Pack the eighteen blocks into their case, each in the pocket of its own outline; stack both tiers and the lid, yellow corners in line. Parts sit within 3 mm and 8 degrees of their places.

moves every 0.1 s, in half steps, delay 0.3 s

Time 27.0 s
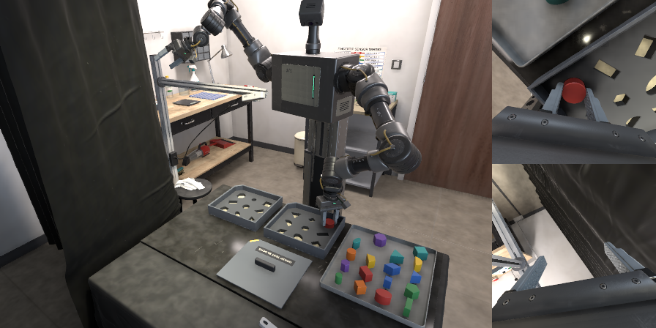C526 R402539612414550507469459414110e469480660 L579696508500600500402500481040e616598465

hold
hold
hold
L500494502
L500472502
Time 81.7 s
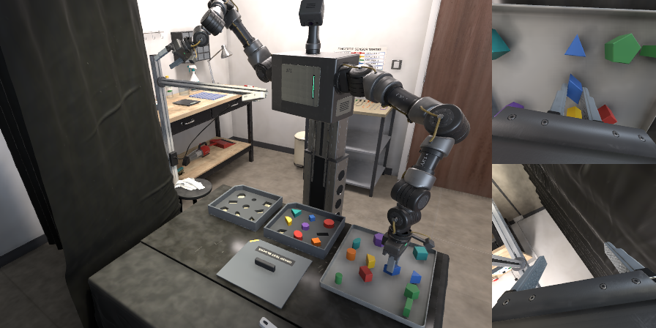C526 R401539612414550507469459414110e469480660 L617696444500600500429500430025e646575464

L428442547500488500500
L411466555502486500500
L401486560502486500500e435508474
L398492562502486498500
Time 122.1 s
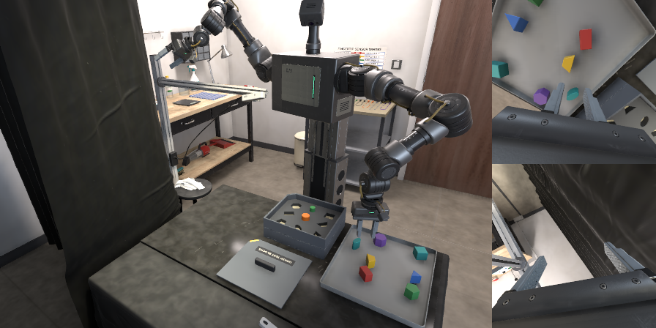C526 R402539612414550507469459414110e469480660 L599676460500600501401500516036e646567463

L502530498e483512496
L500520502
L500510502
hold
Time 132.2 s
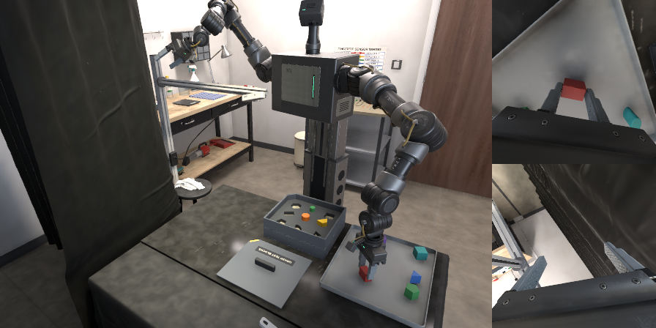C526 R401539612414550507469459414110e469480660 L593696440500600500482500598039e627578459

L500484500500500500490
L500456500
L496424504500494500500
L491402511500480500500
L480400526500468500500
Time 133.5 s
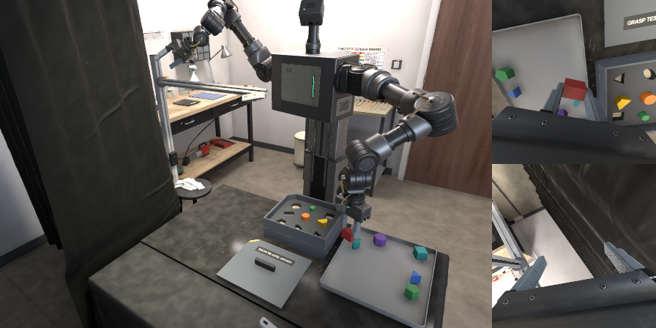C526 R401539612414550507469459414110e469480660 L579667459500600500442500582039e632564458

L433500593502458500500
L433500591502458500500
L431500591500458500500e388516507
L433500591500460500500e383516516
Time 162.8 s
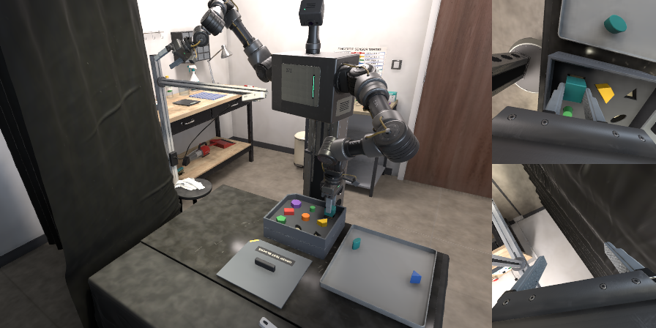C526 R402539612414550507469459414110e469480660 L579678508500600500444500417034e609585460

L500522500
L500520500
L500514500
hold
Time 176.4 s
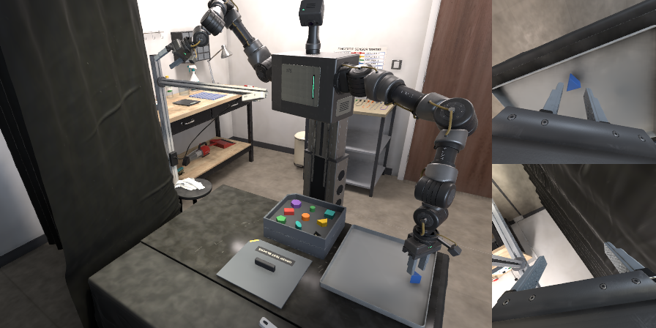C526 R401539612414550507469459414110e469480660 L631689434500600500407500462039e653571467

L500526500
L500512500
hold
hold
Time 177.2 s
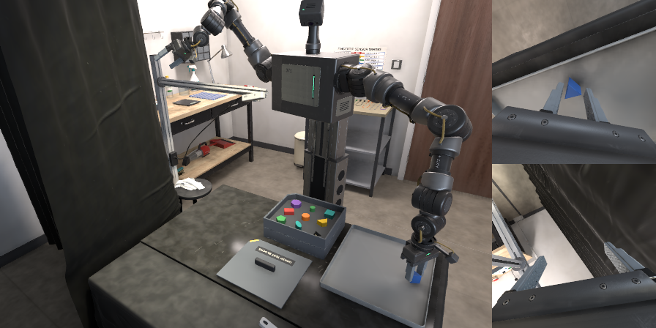C526 R402539612414550507469459414110e469480660 L631696434500600500408500461039e649576466

hold
hold
L500494500
L500470500
L498440500
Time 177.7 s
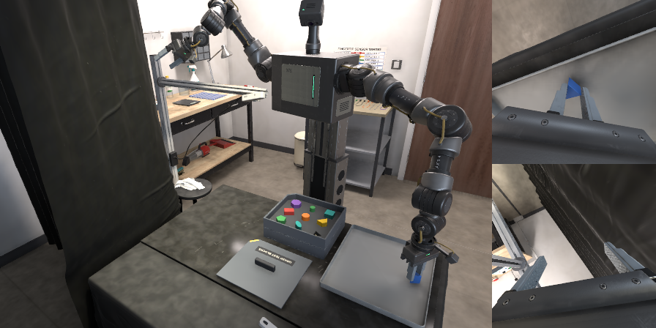C526 R401539612414550507469459414110e469480660 L631696434500600500408500461026e649576466

L492410505
L483398512
L462402526500498500500
L439418538
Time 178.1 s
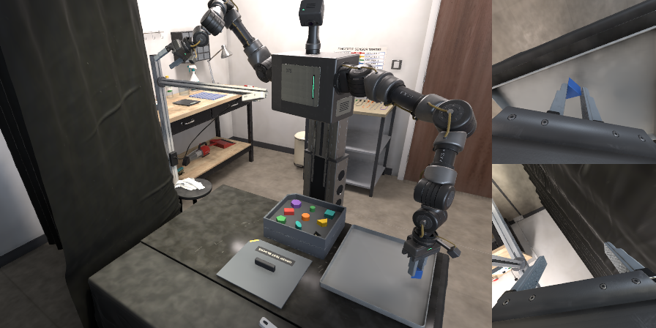C526 R401539612414550507469459414110e469480660 L630689434500600500408500461026e652572466

L419440550502498500500
L407460555
L401478560502498500500
L398488562e447506471
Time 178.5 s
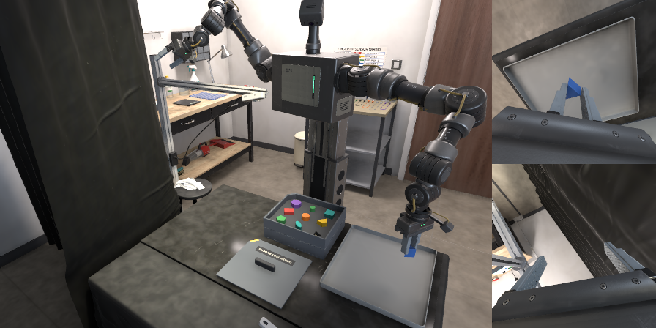C526 R402539612414550507469459414110e469480660 L622670439500600499408499460026e660564470

L400496564500498500500
L400498564500498500500
L400500564502498500500
L400500562502498500500
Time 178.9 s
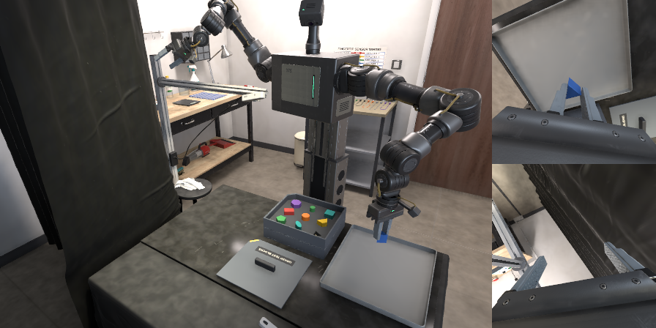C526 R401539612414550507469459414110e469480660 L603666451500600500409500459026e654564466

L400500562
L402500562500498500500e399516478
L402504562500498500500e388516483
L404510562e388518489
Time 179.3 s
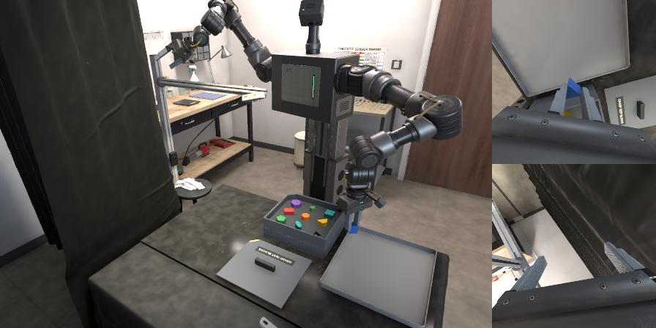C526 R401539612414550507469459414110e469480660 L583666464500600500409500458026e638568460

L423528550
L447544533
L474548517500498502500
L492540505500498502500
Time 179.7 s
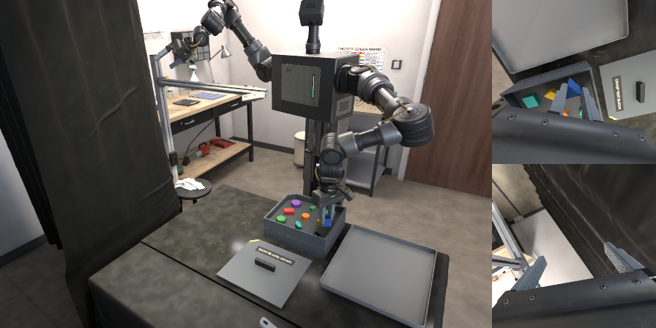C526 R401539612414550507469459414110e469480660 L564667476500600500410500457026e617571457

L500528500
L502518500
L500508500
hold
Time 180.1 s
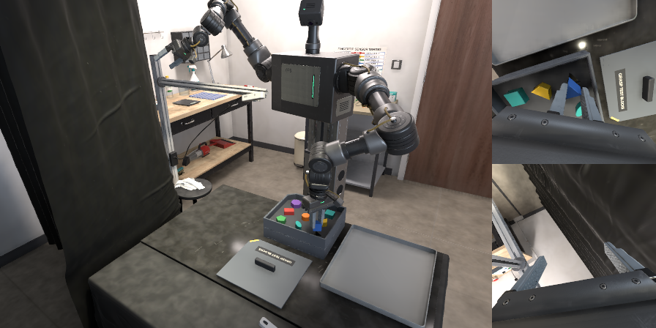C526 R401539612414550507469459414110e469480660 L558676479500600500410500456026e608578458

L500500500
hold
hold
L500508498
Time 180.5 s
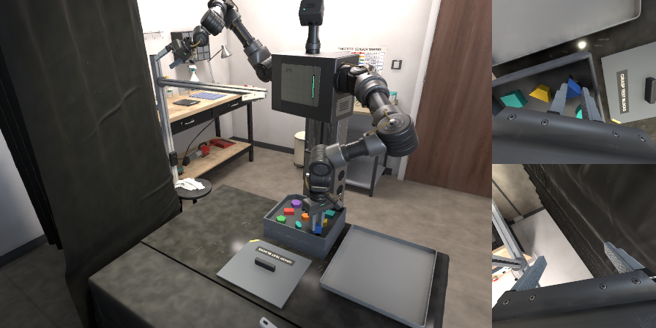C526 R401539612414550507469459414110e469480660 L558678479500600500410500456026e608579458

L500514498
L500520498
L500520500
L500522500
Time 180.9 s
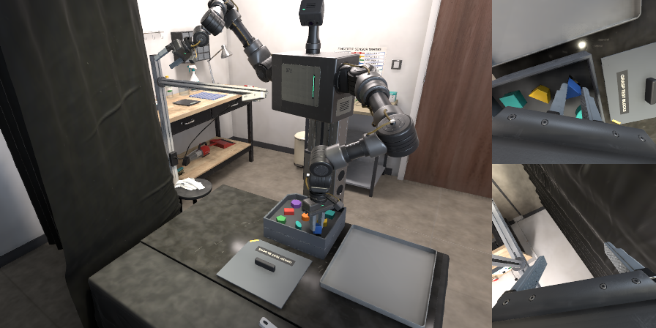C526 R402539612414550507469459414110e469480660 L559679479500600500410500456026e608580458

L500520500
L500514500
hold
hold
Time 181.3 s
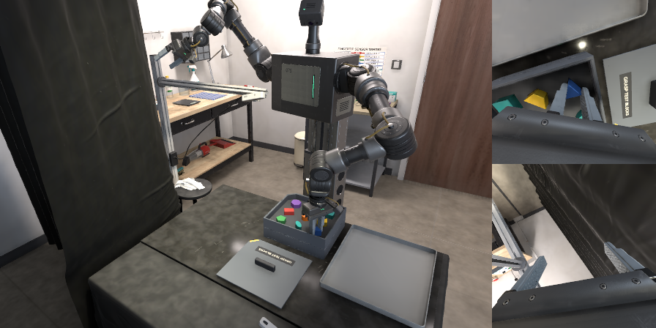C526 R401539612414550507469459414110e469480660 L559683479500600500410500456026e607582459

L500500500500502500510
hold
L500500500500500500500
hold
L500496500
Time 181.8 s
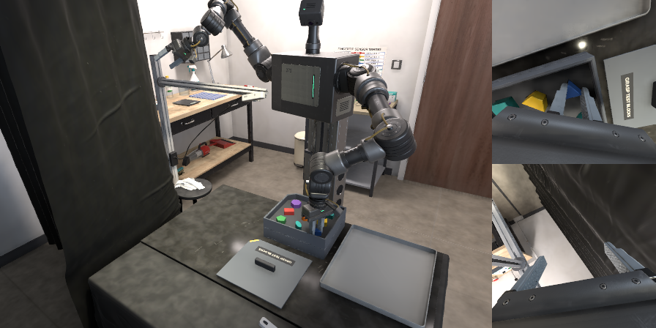C526 R401539612414550507469459414110e469480660 L558684479500600500410500457026e607583459

L500472500
L494446499500498500500
L471434487500488500500
L443440472500478500500e459460492
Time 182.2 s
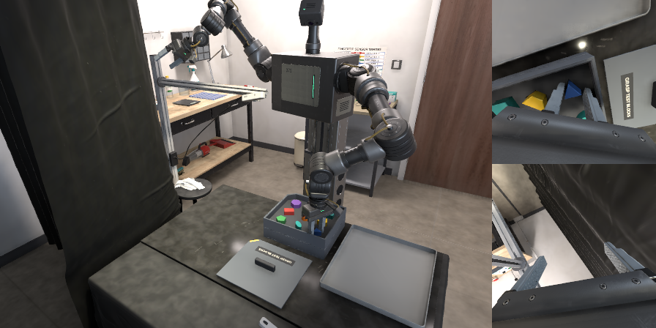C526 R401539612414550507469459414110e469480660 L559684479500600500410500456036e607583459

L417460456500472500500
L402482449500472498500
L398498446500472498500
L398504448500472500494
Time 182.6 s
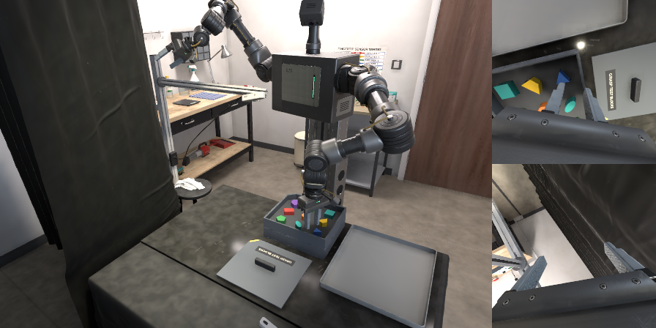C526 R402539612413550507469459414110e469480660 L551672475499600500415499448036e604577458

L400508446500472502500
L400514448500472502500
L404530449498470500500
L411544455498472500500
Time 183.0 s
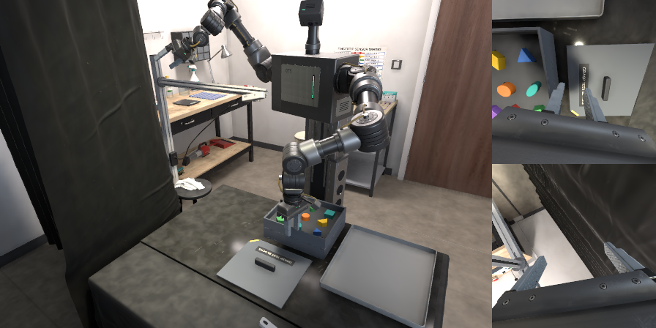C526 R401539612414550507469459414110e470480660 L531671465500600500427500432036e588576460

L432558465498480500500
L457564476498488500500
L481556488
L493544495
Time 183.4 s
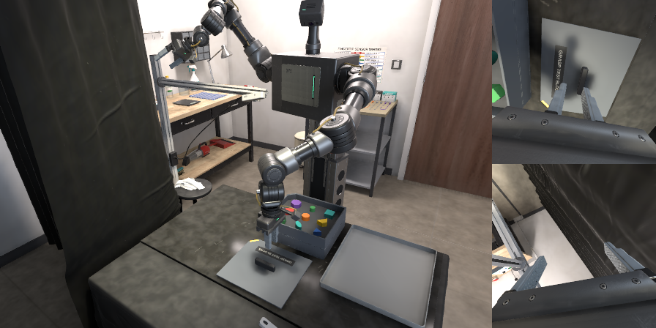C526 R401539612414550507469459414110e470480660 L513677455500600501441501419030e567580469

L502530496
L500520498
L500510498
hold
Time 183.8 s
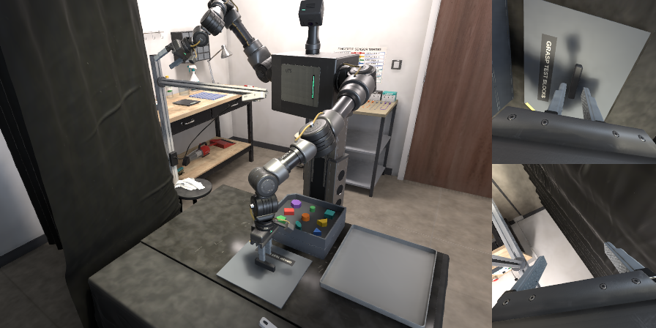C526 R401539612414550507469459414110e470480660 L509687453500600501444501417030e555588480

hold
hold
hold
L502522500
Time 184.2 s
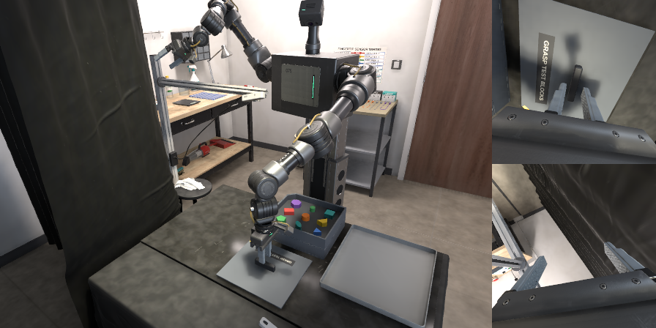C526 R401539612414550507469459414110e469480660 L509689453500600500444500417030e553590483

L502542500500498500500e463538556
L500546500e460546566
L496528498e473536553
L498516498e490520523
L500508500e500506504
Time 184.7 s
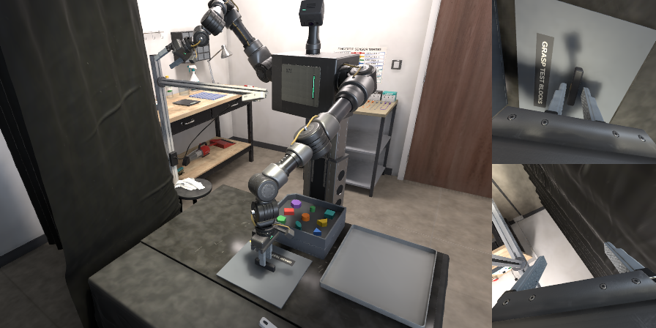C526 R402539612414550507469459414110e469480660 L509694453500600500444500417030e550594487

hold
hold
hold
L498500502500502500470
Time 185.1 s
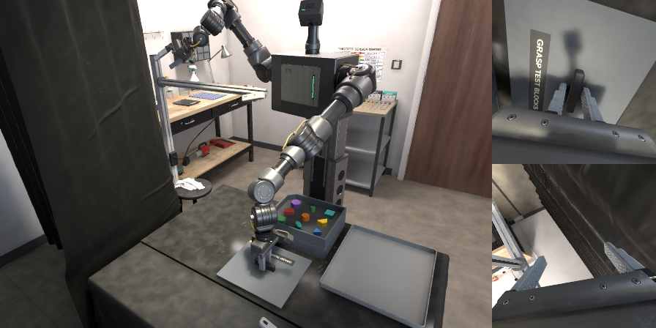C526 R401540612414550507469459414110e469480660 L509698453500600500445500417030e547598494

hold
L500500500
hold
hold
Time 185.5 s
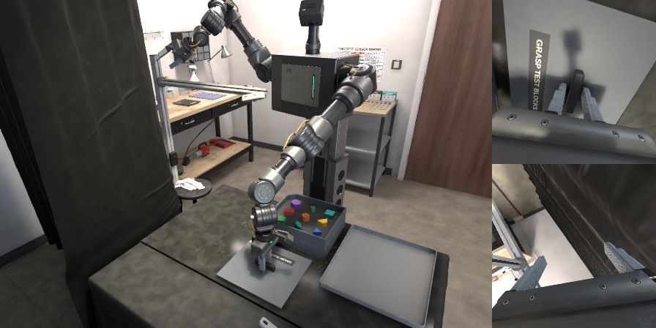C526 R401539612414550507469459414110e469480660 L509698453500600500444500417030e547598493

hold
L502490500500498500500e508484479
L502468500e527458445
L500432498e546430417
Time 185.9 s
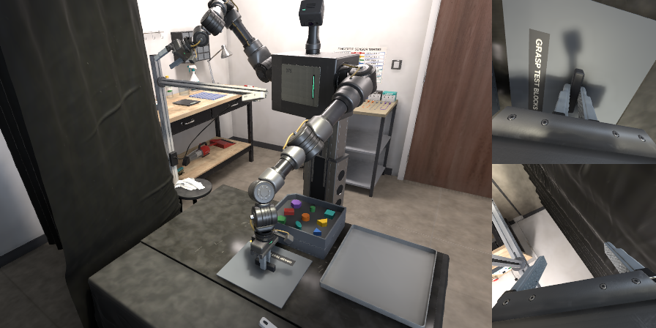C526 R401539612414550507469459414110e469480660 L509698453500600500444500417016e547598494

L498400498e555414410
L500380502
L505378508
L519396524
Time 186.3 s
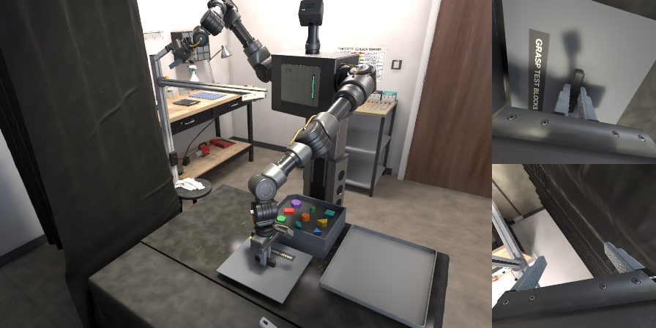C526 R401539612414550507469459414110e469480660 L509690453500600500445500417016e552591485

L541424550
L562454574
L573476585e579490462
L577492589e565488471
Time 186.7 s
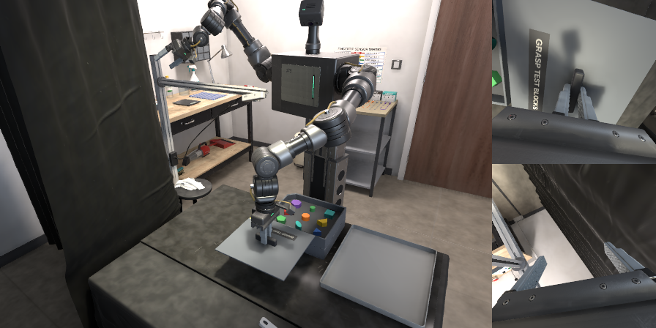C526 R401539612414550507469459414110e469480660 L511669455500600499445499417016e562575471

L578498593e552488479
L576500593e545492483
L573498591e533492489
L575500591e523490492
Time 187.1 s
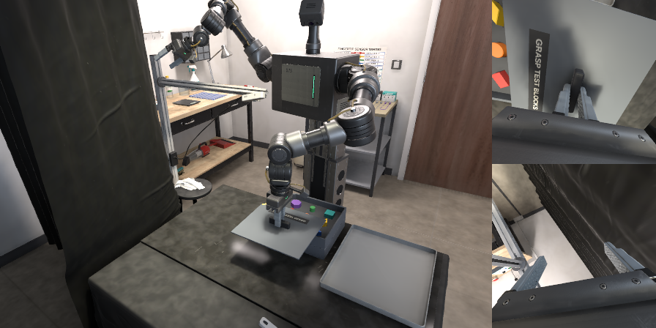C526 R402539612414550507469459414110e469480660 L525665471499600499445499417016e578572462

L577500591e514496497
L577504589e510510499
L568508582e502516502
L555514567e488510505
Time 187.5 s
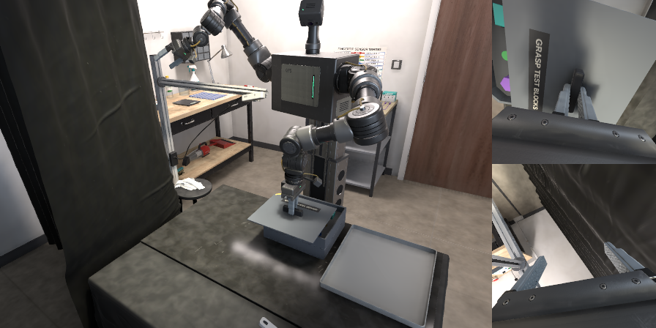C526 R401539612414550507469459414110e469480660 L539665489499600499445499417016e585570460

L537518545e484504506
L520520524e488506505
L509518511
L502512504
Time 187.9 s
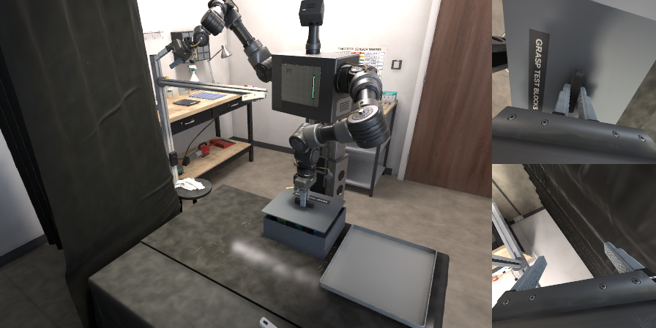C526 R402539612414550507469459414110e469480660 L552667504500600500445499417016e586573460

hold
L500500500
hold
hold
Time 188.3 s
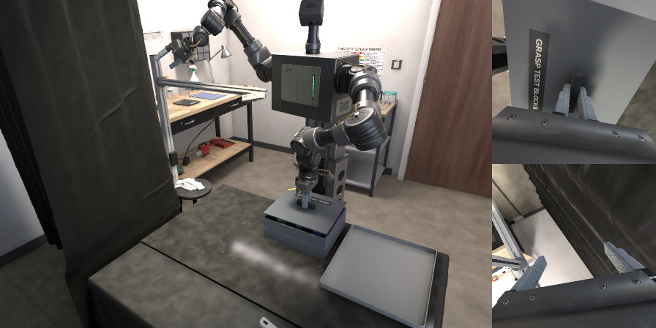C526 R401539612414550507469459414110e469480660 L553670506500600500445500417016e585574461

L500506500
L500516500500502500500
L500520500
L500516500
L500512502
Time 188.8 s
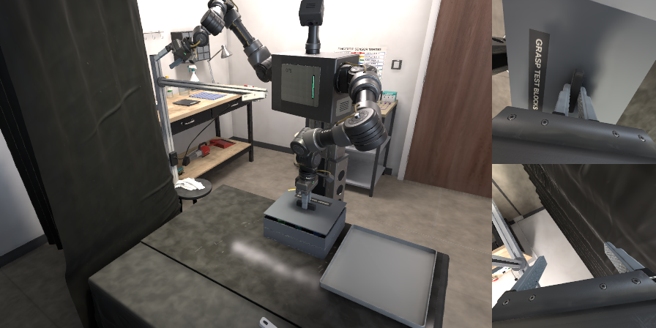C526 R401539612414550507469459414110e469480660 L553672506500600500445500417016e585575461

L500508500
L500504500
hold
hold
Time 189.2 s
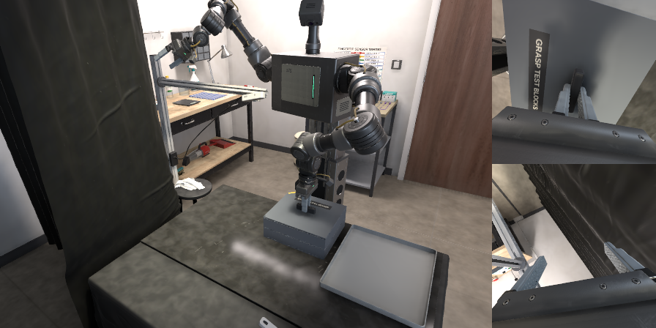C526 R401539612414550507469459414110e469480660 L553675506500600500444500417016e585578461

hold
L500502500500500500520
hold
hold
hold
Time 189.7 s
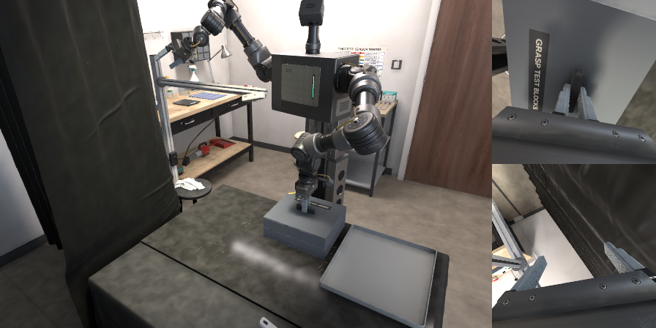C526 R401539612414550507469459414110e469480660 L553676505500600500444500417016e585578461

L500486500
L500462500
L500434498
L499412494
